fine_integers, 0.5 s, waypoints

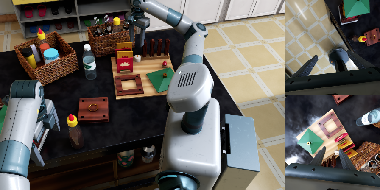R 354 -702 238, 0 1 -100, 91 -41 0, 57. L 514 95 378, 0 0 -100, 0 -100 0, 128. Base. Camera 152 528 1188, 8 -66 -75, -99 -17 4
35359,-70205,23770,-26354,-16994,-91,5705,51406,9514,37792,-31407,-26,25,12800,0,0,0

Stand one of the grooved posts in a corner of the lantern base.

33441,-79661,21948,-29383,-11052,41,4403,51394,9503,37802,-31415,-29,9,12800,1,9,2
